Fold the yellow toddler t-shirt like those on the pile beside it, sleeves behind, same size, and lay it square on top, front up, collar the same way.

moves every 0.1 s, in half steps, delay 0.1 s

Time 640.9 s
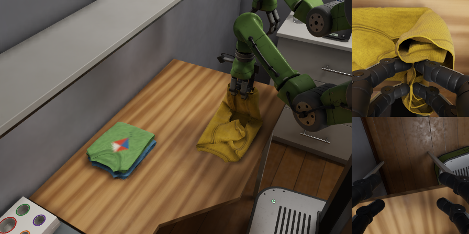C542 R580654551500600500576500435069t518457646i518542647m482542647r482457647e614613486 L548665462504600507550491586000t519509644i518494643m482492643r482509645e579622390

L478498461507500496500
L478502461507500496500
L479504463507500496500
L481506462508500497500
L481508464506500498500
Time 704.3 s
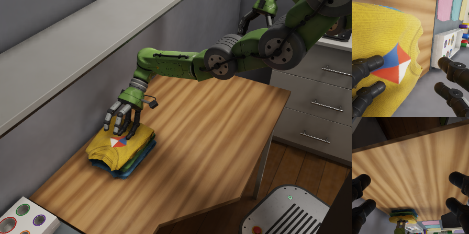C542 R570654538463585462572500430095t518444647i518555647m482555647r482445647e630617495 L445675427460558429471418450065t518541646i518460647m482460646r482540647e529610429

L501484496i500497500
L501484496t500502500i500496500m500497500r500502500
L499482496i500498500m500498500r500502500
L501482496t500502500i500498499m500497500r500503500
L501482496m500498500
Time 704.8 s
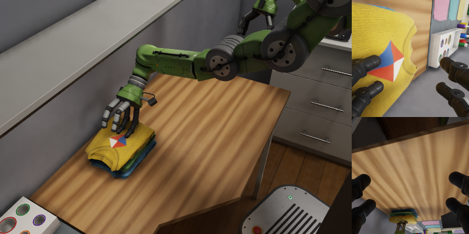C542 R570654538463585462572500430095t518444647i518555647m482555647r482445647e630617495 L444671426460558429471418450071t518543646i518456647m482457646r482543647e529610428

L501482496t500503500i500498500m500497500r500503500
L501482497500500500500
L501482497t500502500i500498500m500498500r500502500
L501482497t500502500i500498500m500498500r500503500
L501482497t500502500i500497500m500497500
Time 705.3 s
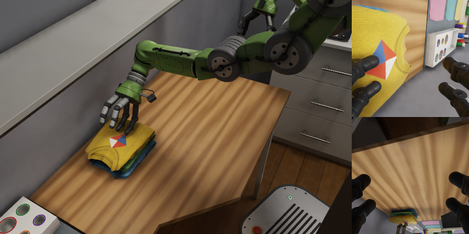C542 R570654538463585462572500430095t518444647i518555647m482555647r482445647e630617495 L444667426460558429471418450076t518546646i518454647m482454646r482546647e531610427

L501486497t500503500i500497500m500497500r500503500
L502486499
L506486500498500501500t500504500i500496500m500496500r500504500
L511488501t500502500i500498500m500498500r500502500
L520488504499502503500t500505500i500495500m500495500r500505500
